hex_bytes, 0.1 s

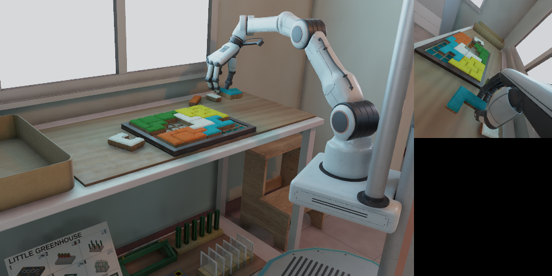R 83 477 1790, -1 100 0, -81 0 -58, 28, tips 21 42 176, 34 92 178, 9 92 177, -14 58 83, -30 58 75. Base. Camera 570, 2 37 93, 100 -4 0

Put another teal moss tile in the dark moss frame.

7FC8037F9800800800E75800800800800800800800800800800800800800800800800800800
